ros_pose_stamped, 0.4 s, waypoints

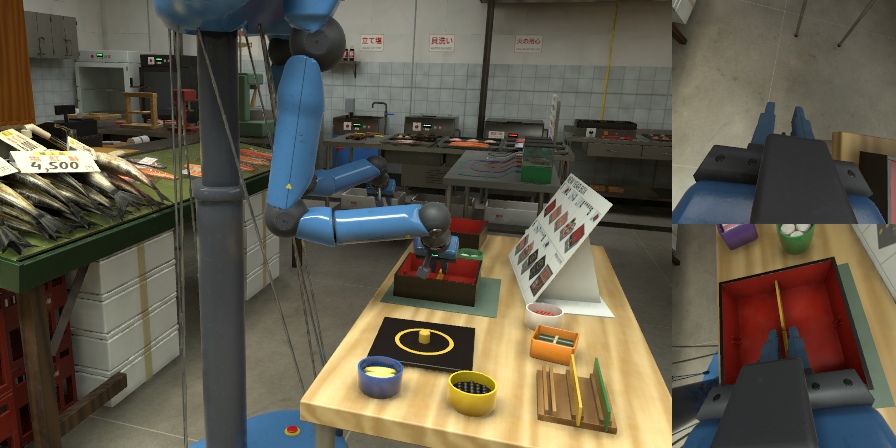R 411 -135 887, 36 61 -71, 86 -51 0, 16. L 472 534 900, 36 62 -69, 87 -50 0, 27. Base. Camera -138 -1411 1345, 21 94 -25, 98 -21 2
right_pose: {position: {x: 0.4112, y: -0.1352, z: 0.8871}, orientation: {x: -0.802, y: -0.458, z: -0.333, w: 0.190}}
right_gripper: {position: 0.0156}
left_pose: {position: {x: 0.4716, y: 0.5345, z: 0.9004}, orientation: {x: -0.796, y: -0.462, z: -0.339, w: 0.195}}
left_gripper: {position: 0.0265}
base: {forward: 0.0000, left: 0.0000, turn_left: 0.000}

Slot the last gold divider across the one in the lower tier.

right_pose: {position: {x: 0.4180, y: -0.1656, z: 0.9180}, orientation: {x: -0.851, y: -0.360, z: -0.352, w: 0.149}}
right_gripper: {position: 0.0196}
left_pose: {position: {x: 0.4715, y: 0.5344, z: 0.9004}, orientation: {x: -0.796, y: -0.462, z: -0.339, w: 0.195}}
base: {forward: 0.0001, left: 0.0001, turn_left: 0.000}
